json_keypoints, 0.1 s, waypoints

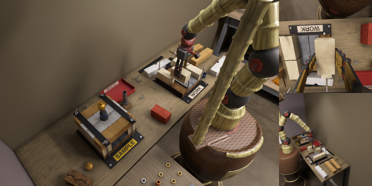R 405 20 180, 0 0 -100, -39 92 0, 56. Base. Camera -327 612 981, 62 -26 -74, -39 -92 0
{"arm": {"points": [405.6, 19.3, 300.3, 420.3, -15.3, 180.2, 390.5, 54.7, 180.5]}, "base": [0.0, 0.0, 0.000]}

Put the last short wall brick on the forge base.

{"arm": {"points": [405.6, 19.5, 293.0, 418.3, -9.8, 173.0, 393.1, 49.2, 173.0]}, "base": [0.1, 0.8, 0.000]}
